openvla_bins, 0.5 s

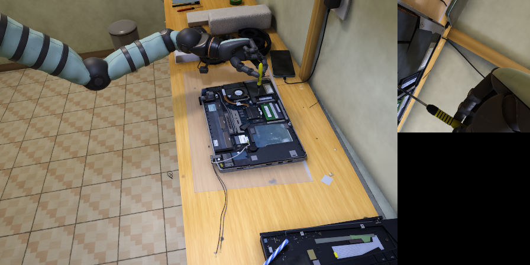R 174 -171 818, 51 71 -48, 86 -41 31, 4, tips 14 36 124, 21 55 125, 5 55 125, -12 43 56, -28 40 51. Base. Camera 610, -8 -68 -73

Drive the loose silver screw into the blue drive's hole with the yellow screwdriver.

128 127 128 130 154 156 0 128 128 128 128 128 128 128 128 128 128 128 128 128 128 128 128 128 128
